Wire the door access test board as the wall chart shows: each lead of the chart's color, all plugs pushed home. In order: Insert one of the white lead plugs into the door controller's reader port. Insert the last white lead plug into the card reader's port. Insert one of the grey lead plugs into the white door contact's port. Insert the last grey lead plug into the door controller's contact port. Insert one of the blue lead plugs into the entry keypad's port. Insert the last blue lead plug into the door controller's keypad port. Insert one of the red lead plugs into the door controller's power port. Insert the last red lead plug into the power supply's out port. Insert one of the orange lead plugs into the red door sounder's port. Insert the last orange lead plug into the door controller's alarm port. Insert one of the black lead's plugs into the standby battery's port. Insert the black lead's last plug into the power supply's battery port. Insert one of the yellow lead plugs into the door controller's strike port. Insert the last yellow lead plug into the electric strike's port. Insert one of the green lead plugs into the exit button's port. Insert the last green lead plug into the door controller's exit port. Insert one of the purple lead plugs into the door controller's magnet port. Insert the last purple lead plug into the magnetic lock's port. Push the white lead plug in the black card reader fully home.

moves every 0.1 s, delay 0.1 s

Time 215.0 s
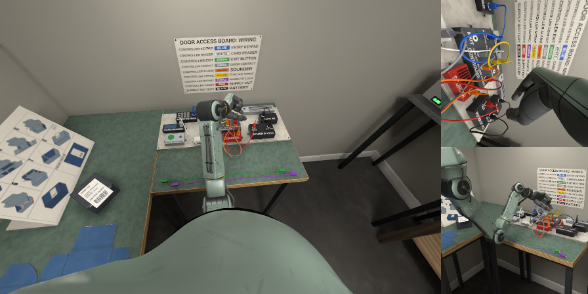C553 R526636393578561515481500598011t519535649i520578650m508552590r487548579e496655292 E514553

R532509458499503499500
R532512459499503499500
R531517460499503499500
R530520461499504498500
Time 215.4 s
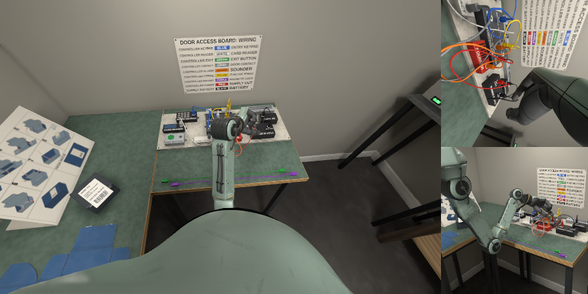C553 R540641374578561512484501599011t519535649i520578650m508552590r487548579e500662276 E514553

R529523462
R528524463499503499500
R528525463499503499500
R527527464499503499500
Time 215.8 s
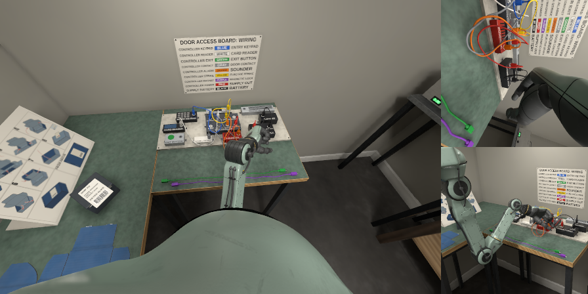C553 R553652357580560508488502599011t519535649i520578650m508552590r487548579e502666257 E514553

R523531470499503499500
R519533478500502498500
R513531487
R508526495
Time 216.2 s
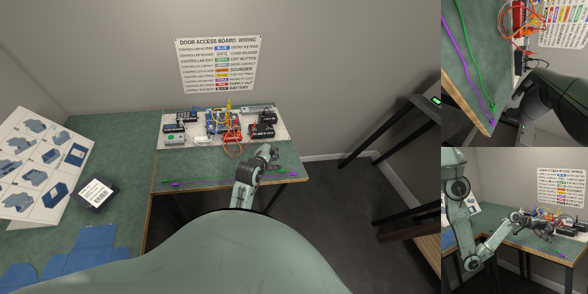C553 R561664347581559506491502600011t519535649i520578650m508552590r487548579e499667244 E514553

R504516500
R502507500500501500500
hold
hold
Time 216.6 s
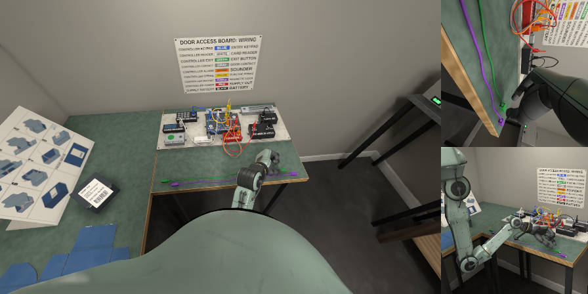C553 R562670347581559505492502600011t519535649i520578650m508552590r487548579e498667239 E514553

hold
R507506501t500501500i500499500
R514511502499500499500t501505499i501495499m500500499r500500499
R513512501t500501500i500499500m500501500r500500501
R509512501t500503500i500498500r500501500
